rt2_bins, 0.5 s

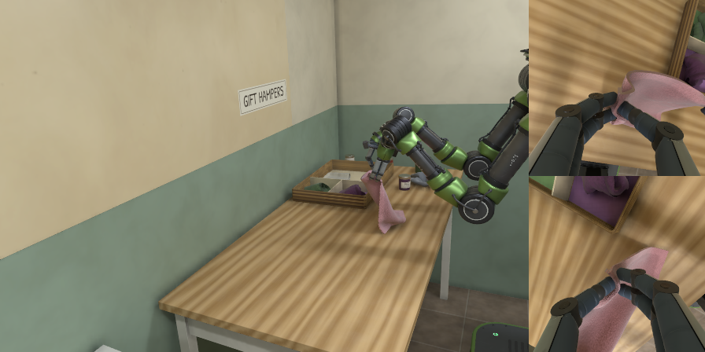R 635 -65 985, 16 9 -98, -82 -54 -19, 0, tips 0 -9 146, 12 8 147, -12 7 147. L 594 118 1008, 36 -8 -93, 18 -97 16, 0, tips 0 9 145, 12 -7 146, -12 -6 147. Base. Camera 215 1605 1500, 47 -83 -29, -88 -47 -8

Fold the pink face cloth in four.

0 122 91 166 138 115 108 255 128 128 128 128 128 128 128 128 128 139 105 156 137 111 132 255 128 128 128 128 128 128 128 128 128 128 128 128
